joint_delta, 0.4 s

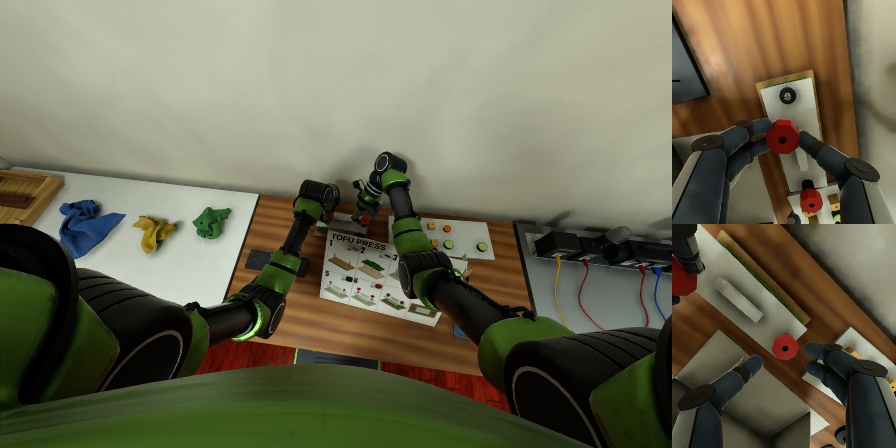R joints -12 28 64 36 -111 66, 578 -55 148, 0 0 -100, 69 -73 0, 45, tips 0 -32 145, 12 31 147, -12 31 147. L joints -15 10 88 7 -58 169, 579 80 133, 0 0 -100, 92 -40 0, 25, tips 0 21 144, 12 -21 146, -12 -20 146. Torso joints 829. Base. Camera 100 6 956, 47 5 -88, 10 -99 0

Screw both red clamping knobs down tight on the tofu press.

R500500499500501500501t500500500i500500500m500500500 L518509485511499478486t500482493i500515495m500516494 B500500500
